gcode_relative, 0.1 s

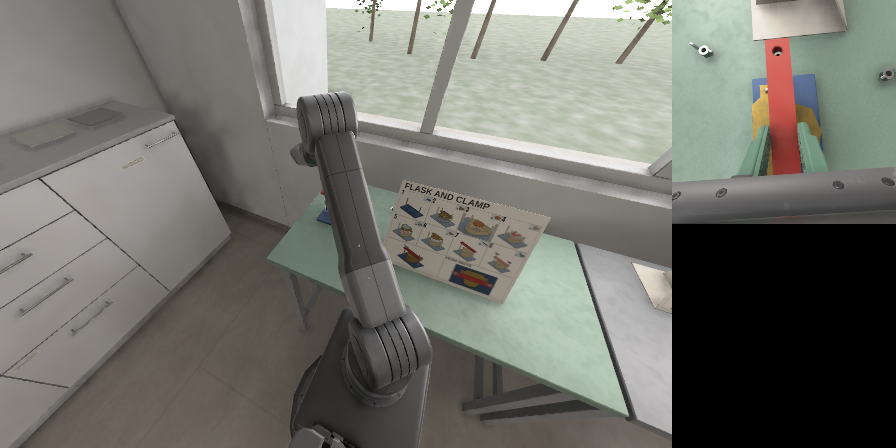R 553 297 985, 0 -50 -87, -100 1 0, 28. Base. Camera -95 36 1564, 62 29 -73, 42 -91 0

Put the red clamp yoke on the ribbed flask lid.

G91 G1 X0.8 Y0.0 Z-1.8 A0.0 B0.0 C0.0 S0.0
